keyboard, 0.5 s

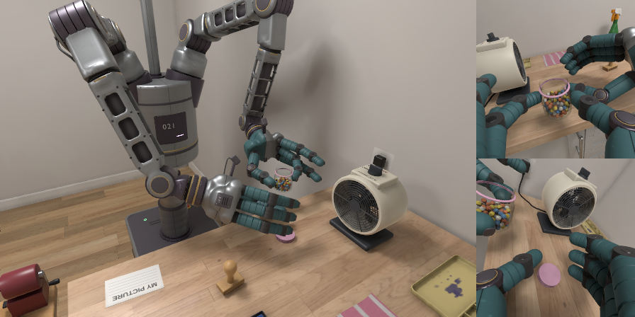R 129 493 634, 95 30 0, 15 -45 -88, 51, tips 0 -41 232, 37 39 234, 0 39 234, -37 39 234. L 146 461 778, 28 23 -93, -96 14 -25, 51, tips 0 42 231, 37 -125 232, 0 -37 233, -37 -124 232. Camera 567, 0 45 89, 100 0 0

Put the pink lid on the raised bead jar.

R> d4 f7 w1 L> w1 x15
